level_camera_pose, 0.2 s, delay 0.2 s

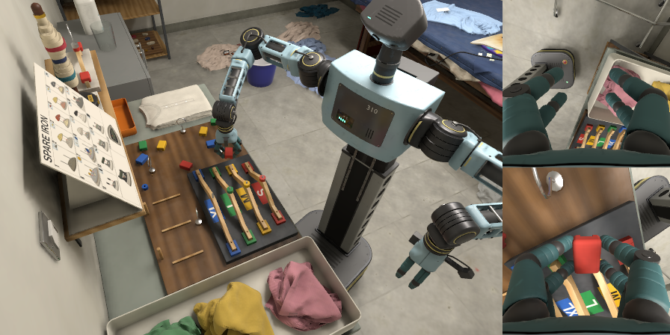R -76 981 955, 4 100 4, 100 -4 1, 27, tips 19 -21 130, 19 23 131, -19 22 131, -19 -21 130. L 426 798 368, 0 100 0, -74 0 -67, 54, tips 18 35 131, 19 -35 131, -19 -34 131, -19 35 131. Base. Camera 1091, 1 75 66, 100 -2 0
R481745489504600504600496501027t500500500i500500500m500500500r500500500 L607700342500600500426500433054t500500500i500500500m500500500r500500500 B500500500

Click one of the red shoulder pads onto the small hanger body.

R501746479504600505591494541013t500525489i500461479m500461478r500537479 Li500499500r500500499
